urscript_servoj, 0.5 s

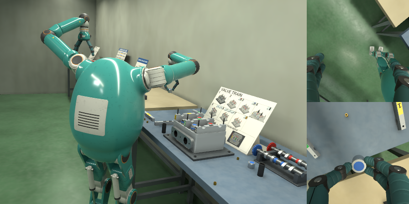R joints 97 49 -70 73 95 -97 -69, 551 -171 1046, 0 -1 -100, -42 91 -1, 23, tips 0 -20 145, 12 20 146, -12 20 147. L joints 147 100 -106 95 -62 115 -65, 337 429 1256, 0 0 -100, 0 -100 0, 126, tips 0 75 145, 12 -74 147, -12 -74 147. Torso joints 483. Base. Camera -1249 -697 1400, 91 33 -24, 36 -93 7
servoj([1.6899, 0.8484, -1.2157, 1.2814, 1.6656, -1.6922, -1.2037]) # right
rq_move(210) # right
set_thumb([0.000, -0.020, 0.145]) # right
set_index([0.012, 0.020, 0.146]) # right
set_middle([-0.012, 0.020, 0.147]) # right
servoj([2.5590, 1.7379, -1.8560, 1.6502, -1.0859, 2.0121, -1.1327]) # left
rq_move(0) # left
set_thumb([0.000, 0.075, 0.145]) # left
set_index([0.012, -0.074, 0.147]) # left
set_middle([-0.012, -0.074, 0.147]) # left
set_torso([0.483])
set_base([0.000, 0.000, 0.0000])

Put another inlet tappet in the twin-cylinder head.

servoj([1.7021, 0.8533, -1.2078, 1.2848, 1.6724, -1.7081, -1.1996]) # right
rq_move(239) # right
set_thumb([0.000, -0.014, 0.143]) # right
set_index([0.012, 0.016, 0.146]) # right
set_middle([-0.012, 0.015, 0.146]) # right
servoj([2.5650, 1.7422, -1.8525, 1.6583, -1.0842, 2.0168, -1.1252]) # left
set_base([-0.002, -0.001, 0.0000])
